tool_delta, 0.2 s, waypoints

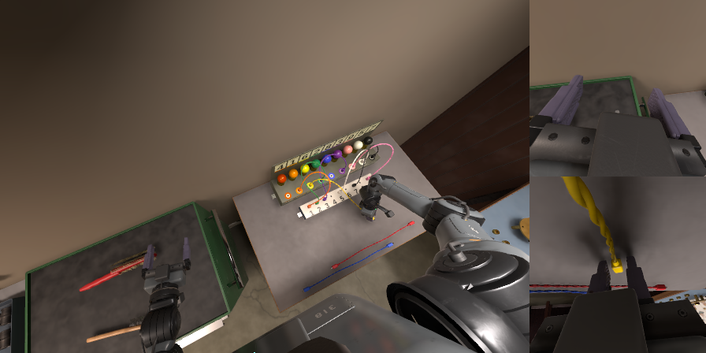R 544 967 165, 42 86 -29, 58 -1 81, 26. L -304 638 13, -27 40 87, 96 18 22, 94. Base. Head -25 68. Camera 988, 0 93 37, 100 0 0

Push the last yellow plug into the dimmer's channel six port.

R501499500500500500474 B500500500 E501500
